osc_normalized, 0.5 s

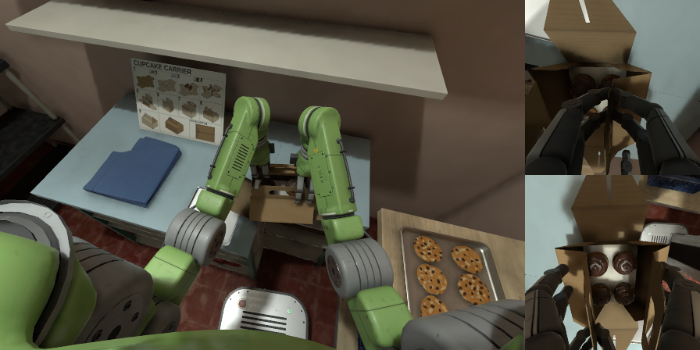R 485 -67 151, 0 0 -100, -100 -8 0, 124, tips 18 -70 146, 18 70 146, -18 70 146, -18 -70 147. L 515 70 142, 2 -10 -99, 100 8 1, 0, tips 18 4 146, 18 -7 147, -18 -7 146, -18 4 146. Base. Head 8 57. Camera 102 10 761, 54 8 -84, 14 -99 0

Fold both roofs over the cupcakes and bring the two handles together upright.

[0.000, 0.000, 0.000, 0.000, 0.000, 0.000, -0.96, 0.000, 0.000, 0.000, 0.000, 0.000, 0.000, 0.000, 0.000, 0.000, 0.000, 0.000, 0.000, 0.082, 0.008, 0.078, 0.008, -0.148, -0.002, 1.00, 0.000, 0.000, 0.000, 0.000, 0.000, 0.000, 0.000, 0.000, 0.000, 0.000, 0.000, 0.000, 0.000, 0.000, 0.000, 0.000, 0.000]
